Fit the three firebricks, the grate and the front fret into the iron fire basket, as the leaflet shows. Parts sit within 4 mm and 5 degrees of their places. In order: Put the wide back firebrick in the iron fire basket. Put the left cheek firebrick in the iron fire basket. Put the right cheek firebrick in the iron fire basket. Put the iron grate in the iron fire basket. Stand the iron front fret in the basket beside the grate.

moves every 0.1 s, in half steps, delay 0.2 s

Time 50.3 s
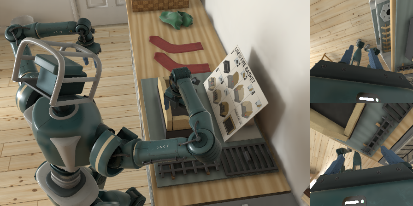C548 R522743445501600499580498440110e536690371 L419742523501600499593499463046e345697522

hold
hold
R510506499500502500463
R525514495500506500500
R541524491500512500500
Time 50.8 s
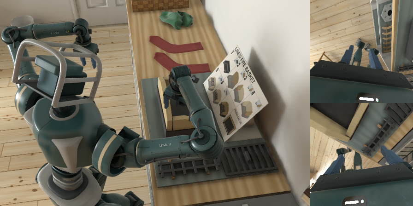C548 R522743447501600499581498441110e538690374 L417742522501600499594499465046e343697518

R556530488500516500500
R572540486500520500500e512542481
R586548484500524500500
R591550482500526500500
R589548482500524500500e509540489
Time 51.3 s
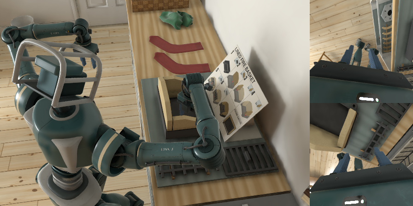C548 R536751444501600499572499431073e540697370 L417742522501600499594499465046e343697518

R589548482500524498500e509538493
R589550482500526498500
R589550482500526498500
R589548482500524500500
R588548484500524500500e508524515
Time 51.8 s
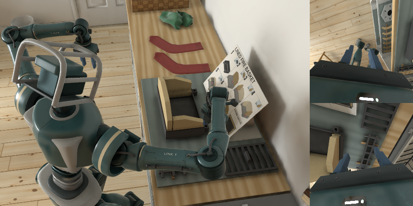C548 R560764440500600499554499416073e542707367 L417742522501600499594499465046e343697518

R590548484500526498500e508522519
R588548484500524498500e509514529
R590548484500524498500
R590550484500526498500
R586548484500524498500
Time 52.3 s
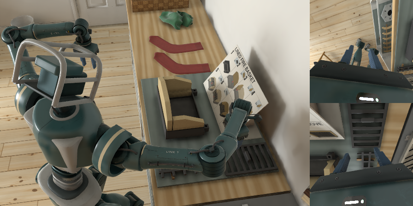C548 R584777435500600498534499406073e544712371 L417742522501600499594499465046e343697518

R572546488500520500500
R555542492500514498500
R535538496500510498500
R516530500
R506522501
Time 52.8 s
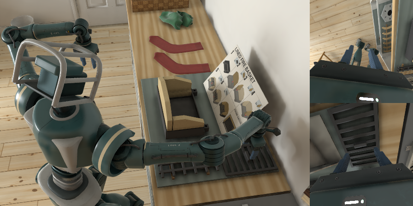C548 R603789432500600498516498401073e546718385 L417742522501600499594499465046e343697518

R502512500
hold
R500502502
hold
hold
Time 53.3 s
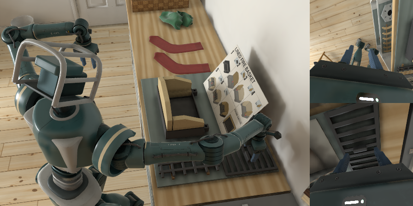C548 R604794431500600498515498401073e546721387 L417742522501600499594499465046e343697518

hold
R500506504
R497514506502500498500
R495530507
R497542506
R498542504
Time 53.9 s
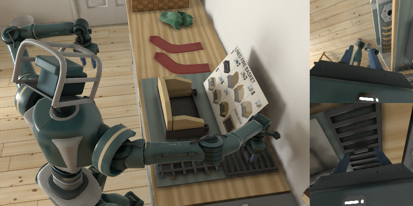C548 R604796432501600499515499401073e546721388 L417742522501600499594499465046e343697518

R500532502
R500518498
R500510498
R500504500
hold
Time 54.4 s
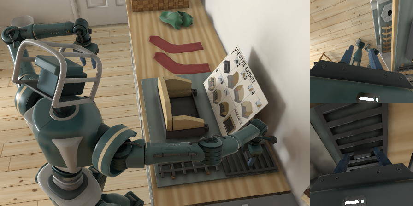C548 R603804433501600499514499401073e546725390 L417742522501600499594499465046e343697518

hold
hold
R500500500500500500460
R500500500500500500460
R500500500500500500460
R500500500500500500460
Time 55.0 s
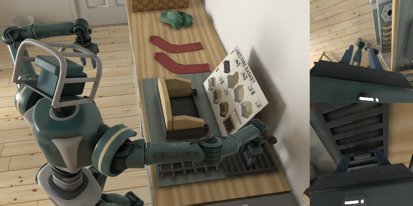C548 R603804433501600499515499401065e546726390 L417742522501600499594499465046e343697518

R500500500500500500460
R500500504500500500490
R500500504500500500490
R500500504500500500490
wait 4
R500494504
R500482504
R500460504
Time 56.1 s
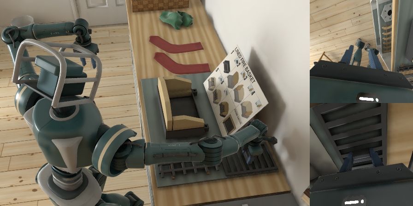C548 R604804433501600499514499401048e546726389 L417742522501600499594499465046e343697518

R500430504
R495400509502504498500e500450484
R488378513502506498500
R486372515502508500500
R486372515502510500500
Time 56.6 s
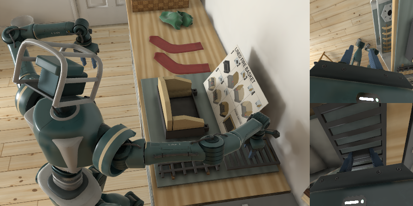C548 R603791434501600499513499401048e546720387 L417741522501600499594499465046e343697518

R484378514500510500500
R484378516500508498500
R484378518502508498500
R484378518502508500500e486454517
R482380518500510500500e483452524
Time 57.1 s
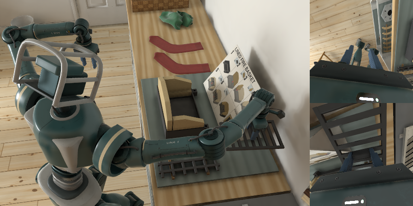C548 R600760437501600499504499400048e545708385 L417742522501600499594499465046e343697518

R475384523500514498500e485452528
R457412543500526498500e483460524
R436442563502538500500e487470523
R423470576502546500500e490476519
R420488579500548498500e490482521
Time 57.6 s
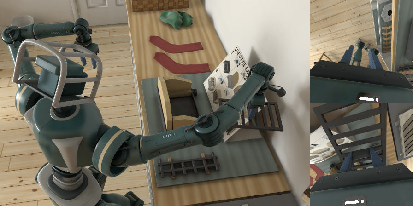C548 R592735445501600499486499401048e542697391 L417742522501600499594499465046e343697518

R420506579500548500500e491488527
R420520579502546500500e492492531
R423528578502546500500e492494535
R423530576500546500500e489496541
R425530574500546500500e488500549
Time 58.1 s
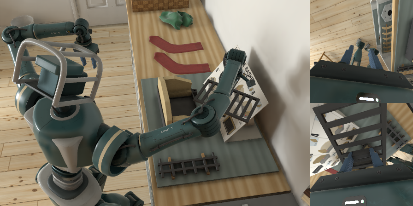C548 R572738465501600499444500417048e539693397 L417742522501600499594499465046e343697518

R425532574502546500500e484496552
R427532574502546498500e481498556
R425532574502546498500e479500562
R423532576500546500500e474506567
R427530572500546500500e470506569
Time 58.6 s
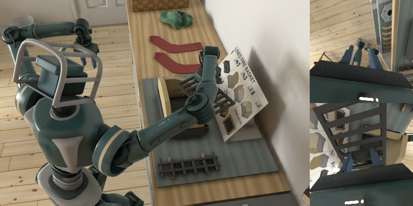C548 R552749485501600499414501450048e536693410 L417742522501600499594499465046e343697518

R436530563502540500500e471508559
R452528547502530500500e477510546
R471526527500518500500e484510530
R488520513500508498500e494508515
R496512504e499506506
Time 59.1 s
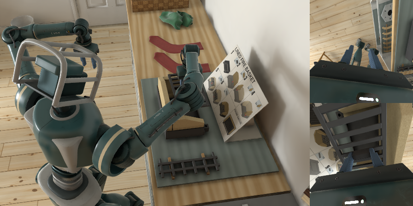C548 R535760501500600499401500484048e529696426 L417742522501600499594499465046e343697518

R498504500e500502502
Re500498500
R498490500
hold
R498490500500502500500
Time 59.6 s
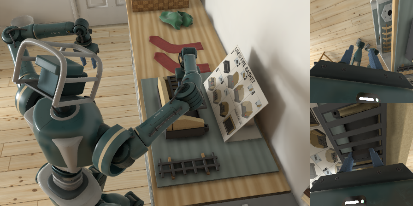C548 R534764502501600499401501485048e528698428 L417742522501600499594499465046e343697518

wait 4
R498490498
R498488498
R498488498
hold
hold
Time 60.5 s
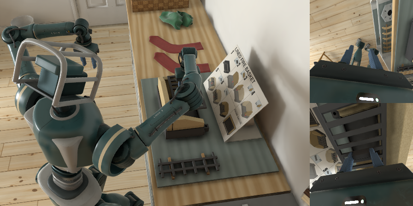C548 R534764502501600499401501486048e528698429 L417742522501600499594499465046e343697518

R498490498
R497492494498500500500
R495492491496500502500
R493494491496500502500
R493494491496500502500
R495494489
R495496491498500500500
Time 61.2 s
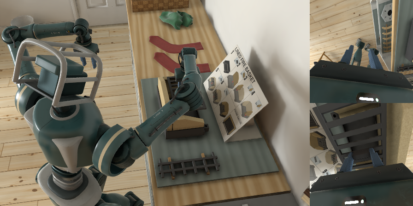C548 R534764501500600496401500486048e528698428 L417742522501600499594499465046e343697518

R496498496498500500500
R494500501
R493498505
R494498503
R496500500504500500500
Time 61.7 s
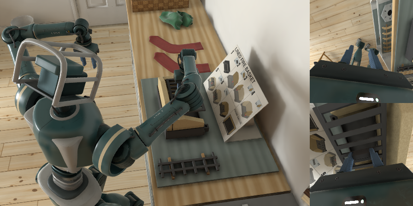C548 R533766500500600494401499486048e529698429 L417742522501600499594499465046e343697518

R498502498506500501500
R498500498506500501500
R496496498
hold
hold
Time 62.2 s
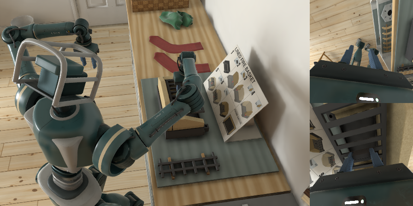C548 R532769500499600498401499486048e530699427 L417742522501600499594499465046e343697518

hold
R498500500
R498514500
R496532498
R496544498e501516506
R496550498e501520508
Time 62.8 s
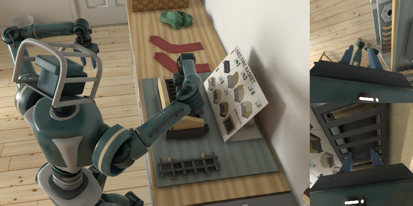C548 R532771500499600498401499486048e530700427 L417742522501600499594499465046e343697518

R496548500e501522508
R496536500e501520506
R498522498e502514504
R498508500e500504502
R498500500e500500502
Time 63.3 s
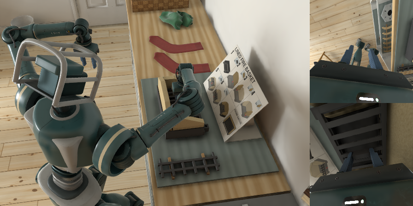C548 R531786500499600498401499486048e531706429 L417742522501600499594499465046e343697518

Re500498500
hold
hold
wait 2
R498496498502500500500
R498500498
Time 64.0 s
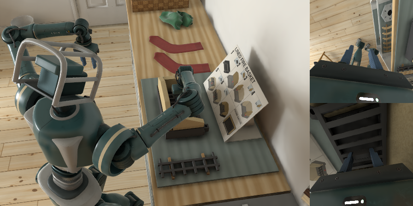C548 R531789500499600498401499486048e531708430 L417742522501600499594499465046e343697518

R498502498
R500498500
R498496500
hold
R498494498
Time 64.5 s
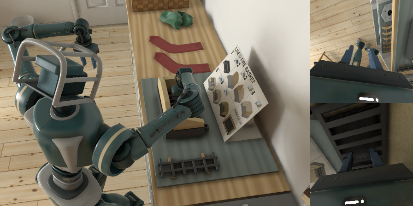C548 R531791500499600499401499486048e531709430 L417742522501600499594499465046e343697518

hold
hold
R498490500500500500500
hold
hold
hold
R500500500500500500533
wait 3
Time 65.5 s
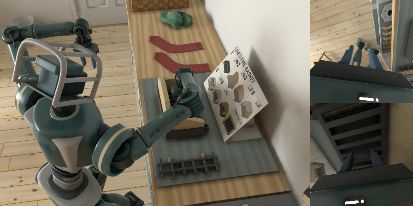C548 R531791500499600499401499486048e531709430 L417742522501600499594499465046e343697518

hold
hold
hold
hold
R500496498
R500484498
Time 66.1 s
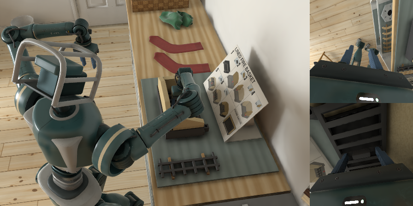C548 R531791500499600499401499486081e531709430 L417742522501600499594499465046e343697518

R500468498
R500448496502500500500
R499430488506500501500
R501414474510500503500
R501408460516500504500
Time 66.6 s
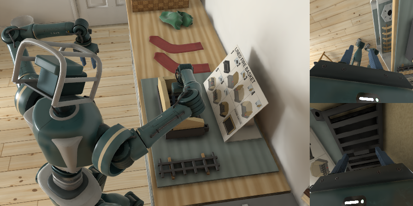C548 R531783499500600500401499486081e532706428 L417742522501600499594499465046e343697518

R502418446522500503500
R504436432526500503500e530470377
R506464416532500506500e531492355
R507490406536500506500e528524340
R505506402536500506500e521560333
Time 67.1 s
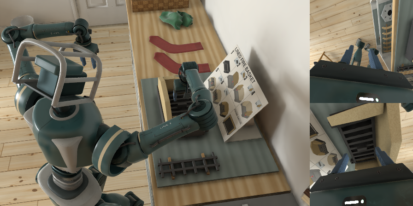C548 R531762485497598519401500486081e538695405 L417742522501600499594499465046e343697518

R505514404536500506500e505588335
R505526406536500506500
R505536408534500506500
R504544412532500506500
R504548414532500506500
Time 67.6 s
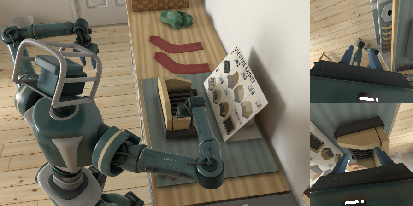C548 R533765460492586550401499485081e541711361 L417742522501600499594499465046e343697518

R504548412532502506500e399584378
R506548410532502506500e387572396
R506548410532500504500e379566414
R506548410532500504500e375572435
R506546412532500506500e376576456
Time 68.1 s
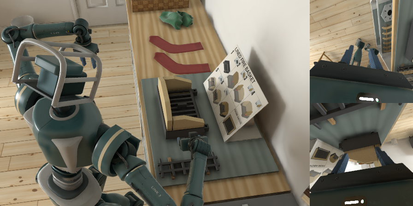C548 R534777437489567573401499486081e519735328 L417742522501600499594499465046e343697518

R503544418530500505500e392566475
R502544432526498503500e425538485
R502542452518498502500e463510492
R501536474510500501500e491494495
R499528488e504486496
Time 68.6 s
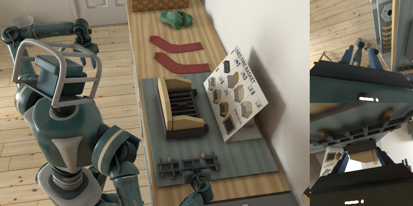C548 R536789416486545588401498486081e490752317 L417742522501600499594499465046e343697518

R501518494e508486497
R500512498500500500500e508490499
Re504494498
R500502500
hold
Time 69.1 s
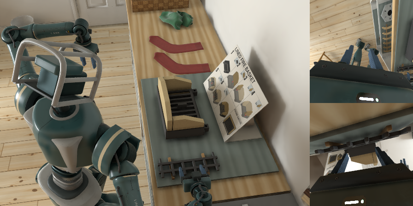C548 R536795414486541590401498486081e490750316 L417742522501600499594499465046e343697518

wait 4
R502500500
hold
hold
hold
R502508500
R502514500500498500500
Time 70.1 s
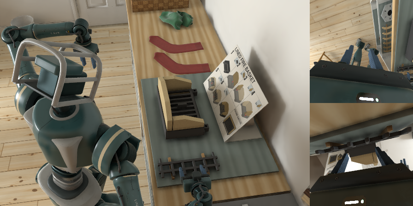C548 R536795414486542590401498486081e490749316 L417742522501600499594499465046e343697518

R504524500
R504530498500498498500
R502528500
R500524502
R502516504
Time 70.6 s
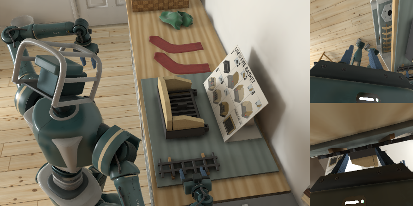C548 R537800414485541590401499484081e492751317 L417742522501600499594499465046e343697518

R500510502
hold
hold
hold
R500500500500500500460
R500500500500500500460
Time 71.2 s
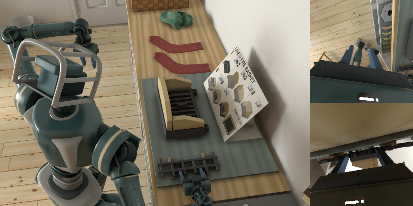C548 R537803414486542590401499484081e492753318 L417742522501600499594499465046e343697518

R500500500500500500460
R500500500500500500460
R502500500500500500460
R502500500500500500490
R502500500500500500490
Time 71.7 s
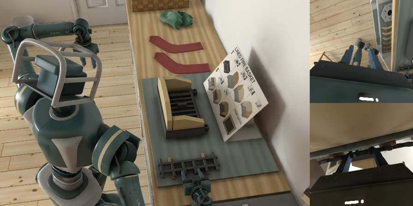C548 R537803414485542590401499484061e492753318 L417742522501600499594499465046e343697518

R502500500500500500490
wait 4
R502498500496500500500
R502496500492500499500
R502490500484500498500
R502486500474500497500
R502480502466500496500
R502478504460500493500e548420502
